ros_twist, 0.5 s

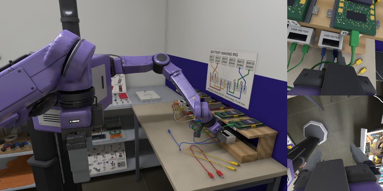R 280 -360 315, 0 0 -100, 42 -91 0, 94. L 669 231 69, 55 28 -79, 45 -89 0, 16. Base. Camera 479 -655 556, -22 93 -30, 97 22 -1

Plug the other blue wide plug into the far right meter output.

right_twist: {linear: {x: 0.000, y: 0.000, z: 0.000}, angular: {x: 0.00, y: 0.00, z: 0.00}}
right_gripper: {position: 0.094}
left_twist: {linear: {x: 0.002, y: 0.001, z: -0.002}, angular: {x: 0.00, y: 0.00, z: 0.00}}
left_gripper: {position: 0.027}
cmd_vel: {linear: {x: -0.001, y: 0.000}, angular: {z: 0.000}}
